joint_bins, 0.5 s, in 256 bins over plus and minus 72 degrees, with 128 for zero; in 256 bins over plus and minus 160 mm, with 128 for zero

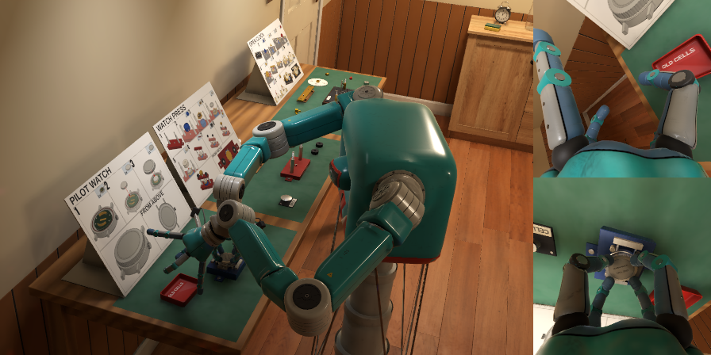R joints 77 1 -69 64 71 -89 33, 429 86 48, 0 0 -100, 74 68 0, 34, tips 0 -24 122, 24 0 122, 0 24 122, -25 0 122. L joints 44 55 -40 117 -146 79 -48, 550 267 148, 71 -1 -71, -21 -96 -20, 59, tips 0 36 117, 95 0 110, 0 -36 117, -95 0 110. Torso joints 483. Base. Camera 331 1489 1108, 0 -87 -50, -100 -3 5

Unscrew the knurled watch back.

133 130 121 128 136 133 29 35 128 128 129 129 128 128 128 129 129 127 128 129 128 128 128 128 128 128 128 121 128 128 128 128 128 128 128 128 128 128 128 128 127 128 128 128
